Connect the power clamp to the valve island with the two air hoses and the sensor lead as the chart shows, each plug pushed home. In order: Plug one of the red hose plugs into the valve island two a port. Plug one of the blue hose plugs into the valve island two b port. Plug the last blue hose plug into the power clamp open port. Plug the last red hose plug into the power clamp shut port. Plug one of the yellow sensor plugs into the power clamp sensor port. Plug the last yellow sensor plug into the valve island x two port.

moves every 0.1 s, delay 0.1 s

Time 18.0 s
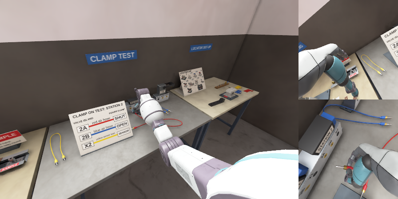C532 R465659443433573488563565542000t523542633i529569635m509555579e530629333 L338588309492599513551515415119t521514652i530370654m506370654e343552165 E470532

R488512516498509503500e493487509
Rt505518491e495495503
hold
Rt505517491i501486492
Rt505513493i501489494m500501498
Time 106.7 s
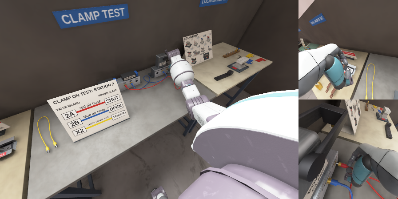C549 R549658473466593513586525545000t525545633i528567635m509553589e567620341 L336583305500599514599503483011t524464633i526419635m508445593e342539179 E468549

R498498503i502489494m500500496
R497498505t501513493i503488493m500500496
R496498506t501515492i503486492m500500496
R494499507t501517491i501484490m500500496
R493498509t502518490i499483489m500501497
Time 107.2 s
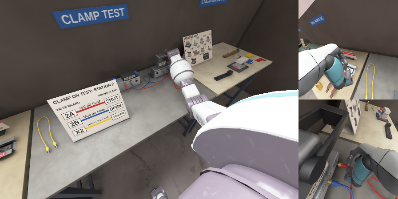C549 R549658474466593513586525545000t524546633i530567635m509554582e566620342 L336582305500599514598503483011t524464633i526419635m508445593e342539179 E468549

R493499509t503519490m500501498
R493499510i503482489m500502498
R492499511500500500500
R492499511
R492499509
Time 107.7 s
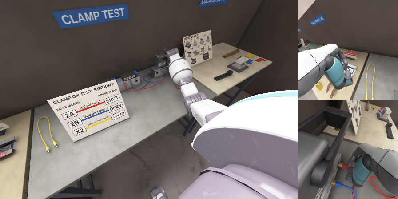C549 R547657477466593514586525544000t521546633i528567635m509556579e564618345 L336582305500599514598503483011t524464633i526419635m508445593e341539179 E468549

hold
hold
R498500502
R500500499t505511494i502489493m500499503
R501499499t504499499i500503498m500498509
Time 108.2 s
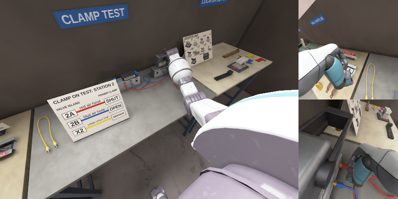C549 R547657477466593514586525544000t521547633i528567635m509556579e564617345 L336582305500599514598503483011t524464633i526419635m508445593e341539179 E468549

R501496498t503491501i499513500m500499508
R503489496t503489501i498514500m500499507
R507482492m500500507
R511476489t500496500i499503500
R513473487
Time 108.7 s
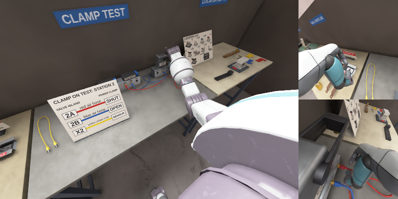C549 R549652475466593514586524545012t524536633i526581635m509554591e566618344 L336583305500599514599502483011t524464633i526419635m508445593e342539179 E468549

R509481491t500501500
R503493496t500501500
hold
hold
hold
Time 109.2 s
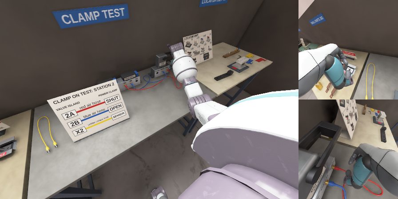C549 R552646471466593513586525545011t524536633i526581635m509554593e570619342 L336583305500599514599502483011t524464633i526419635m508445593e342539179 E468549

hold
R498488497500497499500 L505507499501507500500
R494476493500493498500e509497500 L509515499502514499500
R488469487501486495500 L511514498502522499500
R484470481501480493500 L511507498503528498500
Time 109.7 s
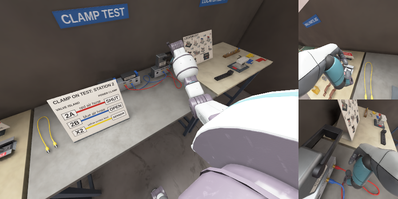C549 R551640469468594512583523550011t524536633i526581635m509554593e571618342 L338587305502599515596502471011t524464633i526419635m508445593e342540175 E468549

R481472477501477492500 L511503498504531497500
R480472477502476493500 L510503499504532497500
R479473477503475493500 L509508499504532497500
R479474477503475493500 L508514500504532496500
R478475477503475493500 L506521501503531496500
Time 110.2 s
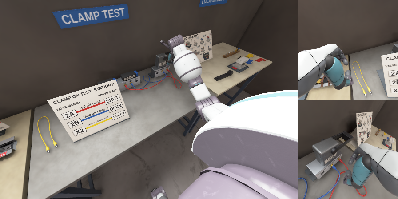C549 R541626458479598505559509581011t524536633i526581635m509554593e581620338 L344590305514598514566501425011t524464633i526419635m508445593e345542162 E468549

R479474477504476493500e522495494 L504528501503531496500
R479475476505476494500e523495494 L504534501502532495500
R479474476506475495500 L503538501502532495500
R479475476506475496500 L502543501501531495500e495510520
R478474477506476496500 L502546501501531496500
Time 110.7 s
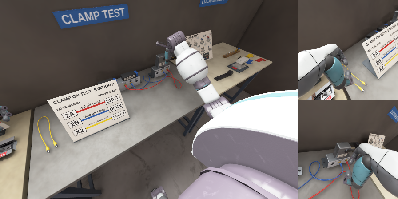C549 R531614445489599508520495598011t524536633i526581635m509554593e592618335 L347606305526596505517501401011t524464633i526419635m508445593e346546162 E468549

R479474477507476497500 L501548502500531496500
R479476477507476497500 L502553502499532496500
R479475477508476498500 L502553502499532496500
R479474477508477499500 L502553502498531497500e497527550
R479475477508477500500 L502555502497530497500e500527554
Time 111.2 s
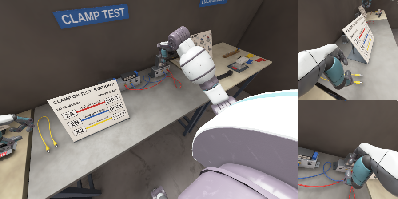C549 R520601434491598517478481596011t524536633i526581635m509554593e600615333 L348632305531594488462501408011t524464633i526419635m508445593e343556180 E468549

R481477478507478501500 L503555502497529498500e503528555
R484479482506481501500 L502548501498521499500e505524543
R487484485505485501500 L501540500498513500500e505519529
R492489491503491502500 L500522499e503510514
L501509499
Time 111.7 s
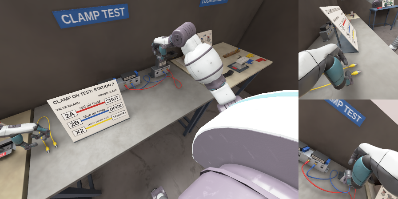C549 R512590424485596525449471581011t524536633i526581635m509554593e606612331 L349656304527593474431501428011t524464633i526419635m508445593e344569201 E468549

hold
hold
L500501500500500500500
hold
hold
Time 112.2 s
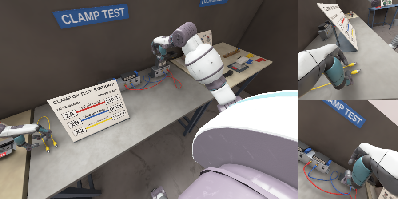C549 R511590424484595525448470580011t524536633i526581635m509554593e606612331 L349657304527593474430500428011t524464633i526419635m508445593e344570203 E468549

R500500500
hold
R500501501
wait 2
L503506494500499500500t500504500i499496500
L507513488500498500500t500505500
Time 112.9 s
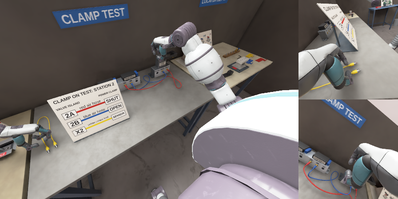C549 R511590424484595525448470580011t524536633i526581635m509554593e606612331 L349657304527593474431500428011t524464633i526419635m508445593e344570203 E468549

L510518483500498500500t500504500
L509517484500498500500
L504514488
R500500500 L500512492
L496509494
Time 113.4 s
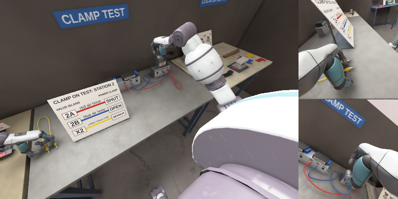C549 R511590424484595525448470580011t524536633i526581635m509554593e606612331 L352664298527593475433500426018t524468633i525415635m508445593e345572197 E468549

L495507494
L495507494
L496508495
L498506497
hold
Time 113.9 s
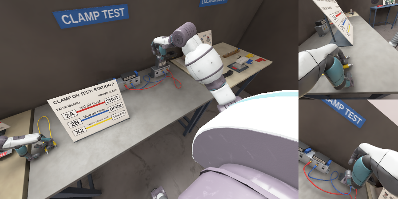C549 R511590424484595525448470580011t524536633i526581635m509554593e606613331 L350667296528593476433501426017t524468633i526416635m508445593e345573195 E468549

hold
hold
hold
hold
Li500499500
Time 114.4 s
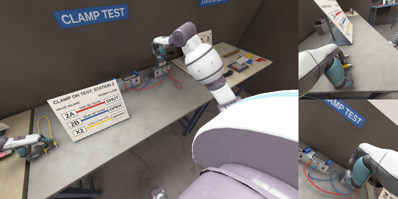C549 R511590424484595525448470580011t524536633i526581635m509554593e606612331 L350668295527593475433500426018t524468633i525416635m508445593e345573195 E468549

hold
Li500499501
hold
hold
Lt500499500
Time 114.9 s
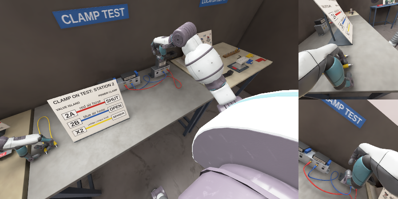C549 R511590424484595525448470580011t524536633i526581635m509554593e606612331 L350668295527593475433500426018t524468633i526415635m508445593e345573195 E468549

Lt500496500i500504500
Lt500495500i500505500
Li501505500
Li501505500
Li501505500
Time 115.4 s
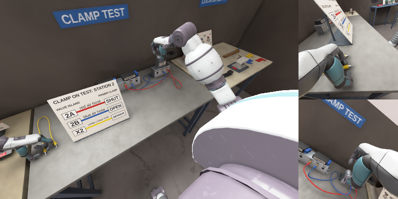C549 R511590424484595525448470580011t524536633i526581635m509554593e606612331 L350668295527593475433500426011t524464633i526420635m508445593e345573195 E468549

Lt499498500i500505500
Lt500497500i500505500
Lt500497500i501505500
Lt500497500i501505500
L500499500t500496500i501505500
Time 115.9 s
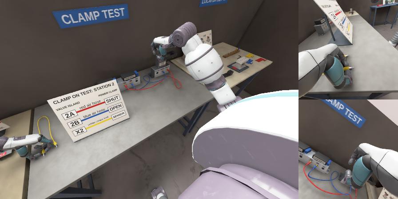C549 R511590424484595525448470580011t524536633i526581635m509554593e606612331 L350668295527593475433500426004t524461633i527428635m508445593e345573195 E468549

L500496500t499500500i500501499e499495500
L500493500t501493497i501507496m500500498e498493499
L500489500t502487493i502512492m500501496
L501486500t501490495i501509495
L500479501t501491497i502507497m500500496
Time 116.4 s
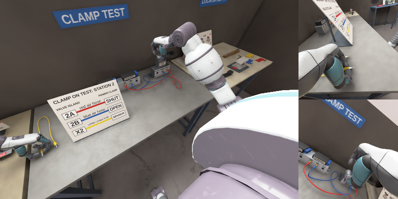C549 R511590424484595525448470580011t524536633i526581635m509554593e606612331 L350665295527593475433500426000t524459633i527431634m508446591e345571194 E468549

L500475501i501507497m500500496
L500482500m500500496
Lm500500496
L500499499
L500500500m500500496
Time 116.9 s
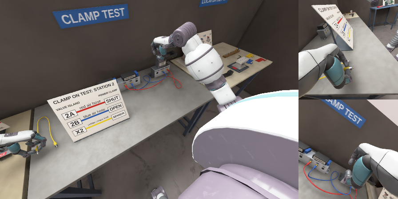C549 R511590424484595525448470580011t524536633i526581635m509554593e606612331 L350656295527593475433500426000t524458633i527431635m508446584e344568192 E468549

hold
Lm500499497
hold
L501501501
hold
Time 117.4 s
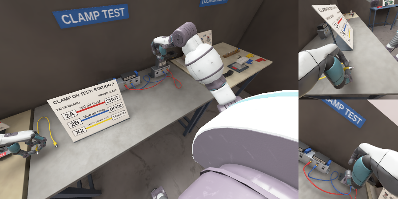C549 R511590424484595525448470580011t524536633i526581635m509554593e606612331 L350656295527593475433500426000t524458633i527431635m508445580e344568192 E468549

hold
hold
L507495491499495501500
L516489480499490502500
L523484469498485503500t501490495i502509496m500499499e500476447
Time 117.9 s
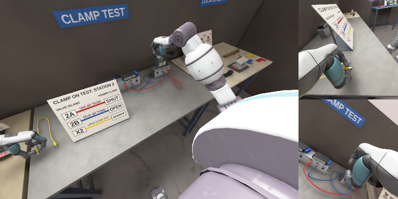C549 R511590424484595525448470580011t524536633i526581635m509554593e607612330 L352655293528593475436498423000t524458633i527431635m508445580e344567190 E468549

L528481464498482503500t501488494i502510495
L531479463497479504500t501487494i502512494
L533479465496477504500t502485492i503514492
L532482471496476503500t502483491i503515491
L532487479496476502500t502481490i503517490
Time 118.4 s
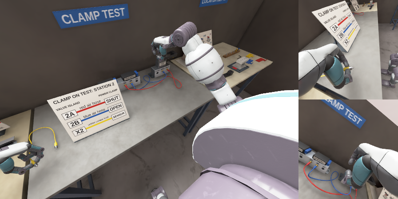C549 R512590424483595525448470580011t524536633i526581635m509554593e606612331 L367646276528594479467489406000t525458633i527431635m508444579e347555162 E468549

L530492489495476502500
L528495498494476502500i502517490
L526497504494476502500
L524498506494477501500
L521499506495480501500
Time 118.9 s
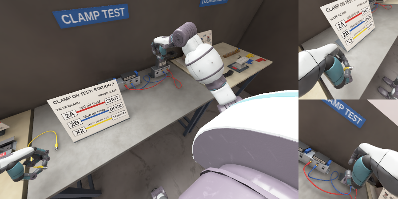C549 R512590424484595525448470580011t524536633i526581635m509554593e606612331 L382643273532593483509479403000t524458633i528432635m508444579e350550149 E468549

L516499505497484500500
L510500503498490500500
hold
Lt503483491i503515491
Lt502487493i502512493m500500499
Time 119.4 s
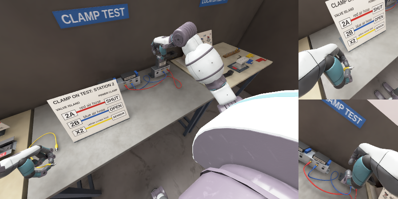C549 R512590424484595525448470580011t524536633i526581635m509554593e606612331 L387643275535592486528475407000t524458633i528431635m508444579e350551151 E468549

Lt502491496i502508496m500500498
Lt501492496i501507496m500500499
hold
Lm500500501
hold
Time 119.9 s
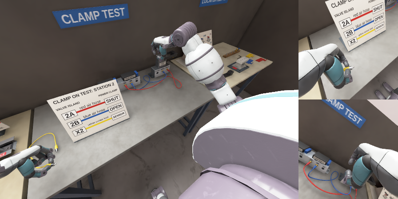C549 R512590424484595525448470580011t524536633i526581635m509554593e606612331 L387643275535592486528475407000t525458633i527431636m508444577e350551151 E468549

B500499500
B500497500
B499494500
B499491500
B498487500
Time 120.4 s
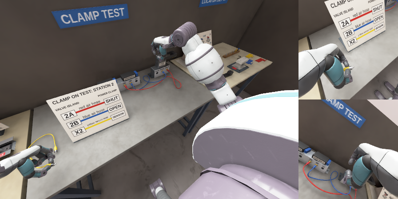C549 R512590424484595525448470580011t524536633i526581635m509554593e607612331 L387643275535592486528475407000t525458633i527431635m508444578e350551151 E468549

B498484500
B498482500
B498479500
B497476500
B497473501
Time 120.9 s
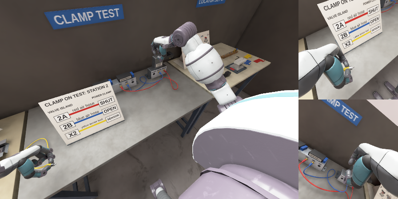C549 R512590424484595525448470580011t524536633i526581635m509554593e606612330 L387643275535592486528475407000t525458633i527431635m508444578e349551151 E468549

B497471501
B497469500
B496467500
B496465500
L500499500 B496464500
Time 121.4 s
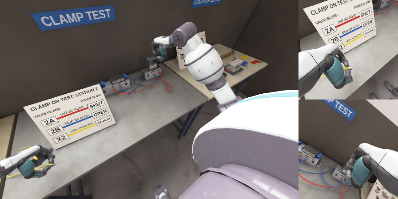C549 R512590424484595525448470580011t524536633i526581635m509554593e605612330 L387643275535592486528475407000t525458633i527431635m508444578e348551150 E468549

B496462500
B495461501
B495460501
B495459500
B495458500
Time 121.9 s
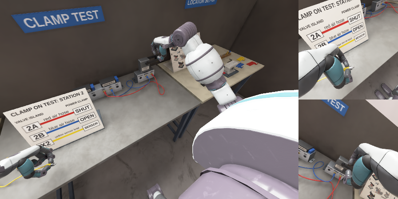C549 R512590424484595525448470580011t524536633i526581635m509554593e605612330 L387643275535592486528475407000t525458633i527431635m508444578e348551150 E468549

B495458500
B495458500
B495458500
B496458501
B496459501
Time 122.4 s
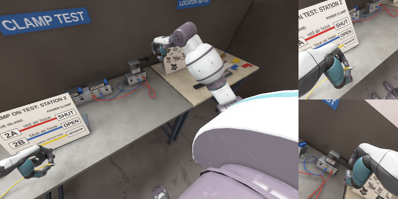C549 R512590424484595525448470580011t524536633i526581635m509554593e605612330 L387643275535592486528475407000t525458633i527431635m508444578e348551150 E468549

B495460500
B495461500
B496462500
B496463501
B496465500
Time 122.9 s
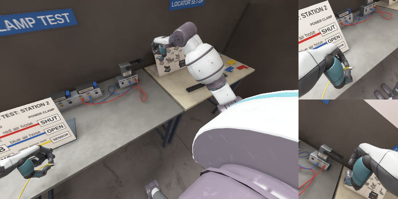C549 R511590424484595525448470580011t524536633i526581635m509554593e605612330 L387642275535592486528475407000t525458633i527431635m508444578e348551150 E468549

B496468500
B497470500
B497472501
B497474500
B497477500
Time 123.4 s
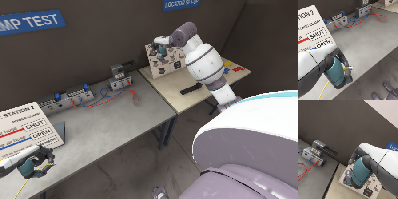C549 R511590424484595525448470580011t524536633i526581635m509554593e605612330 L387642275535592486528475407000t525458633i527431635m508444578e349551151 E468549

B498480500
B498482500
B498485500
B498488500
B499492500
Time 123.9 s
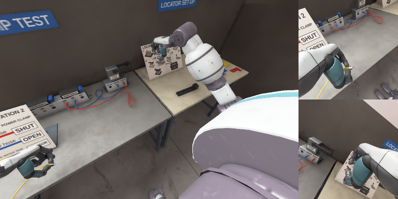C549 R511590424484595525448470580011t524536633i526581635m509554593e606612330 L387642275535592485528475407000t525458633i527431635m508444578e349551151 E468549

B500495500
hold
hold
hold
hold
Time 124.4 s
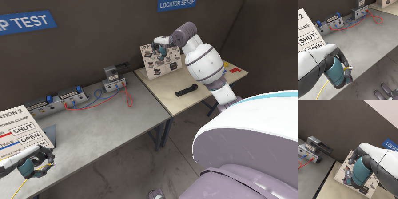C549 R512590424484595525448470580011t524536633i526581635m509554593e607612331 L387643275535592486528475407000t525458633i527431635m508444578e350551151 E468549

hold
hold
hold
hold
hold
